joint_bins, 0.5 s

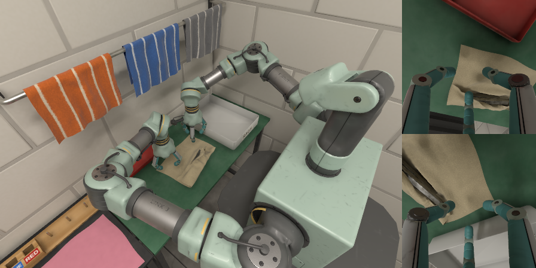R joints 105 27 -123 91 -98 76 -90, 538 -162 890, 0 0 -100, 58 -81 0, 58, tips 0 -37 147, 32 18 147, -32 18 147. L joints 92 17 -101 91 -118 89 13, 525 30 887, 6 -6 -100, 82 -57 8, 56, tips 0 36 147, 31 -18 147, -31 -18 147. Torso joints 348. Base. Camera 49 362 1625, 45 -53 -72, -78 -62 -3

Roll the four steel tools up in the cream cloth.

125 125 131 118 127 132 185 103 128 128 128 128 128 128 128 128 128 128 124 127 121 124 133 147 101 128 128 128 128 128 128 128 128 128 128 128 128 128
